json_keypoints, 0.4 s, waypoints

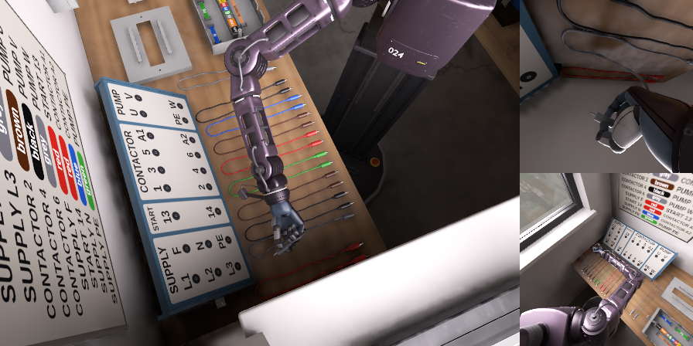R 625 -72 128, 90 37 23, -7 66 -75, 1, tips 15 30 90, 15 49 92, 5 38 53, -9 36 47, -18 35 42. Base. Camera 760 -109 958, -32 -11 -94, -43 90 4
{"arm": {"points": [517.2, -115.6, 99.9, 626.1, -78.7, 135.8, 624.5, -64.8, 120.0], "thumb": [14.7, 29.8, 90.4], "index": [15.1, 49.5, 91.5], "middle": [5.3, 37.6, 52.7], "ring": [-8.5, 35.9, 46.8], "little": [-18.1, 34.9, 42.4]}, "base": [0.0, 0.0, 0.000]}

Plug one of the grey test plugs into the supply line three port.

{"arm": {"points": [550.0, -130.4, 104.0, 669.5, -119.1, 113.9, 667.4, -103.6, 101.2], "thumb": [15.8, 42.6, 83.5], "index": [17.2, 38.3, 85.3], "middle": [5.4, 37.5, 52.1], "ring": [-8.8, 35.4, 46.7], "little": [-17.5, 34.1, 42.9]}}
